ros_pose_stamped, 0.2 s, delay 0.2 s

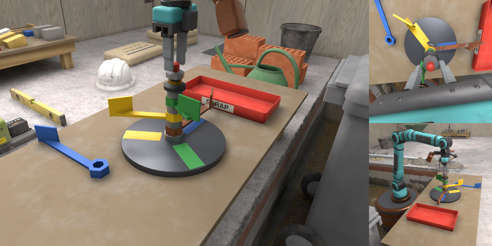R 749 -152 425, 0 0 -100, 21 -98 0, 45. Base. Camera 346 300 618, 55 -67 -50, -76 -65 3
pose: {position: {x: 0.7494, y: -0.1519, z: 0.4251}, orientation: {x: 0.994, y: 0.107, z: 0.000, w: 0.001}}
gripper: {position: 0.0446}
base: {forward: 0.0000, left: 0.0000, turn_left: 0.000}

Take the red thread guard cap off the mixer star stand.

pose: {position: {x: 0.7492, y: -0.1515, z: 0.4194}, orientation: {x: 0.994, y: 0.107, z: 0.000, w: 0.001}}
base: {forward: 0.0000, left: -0.0001, turn_left: 0.000}
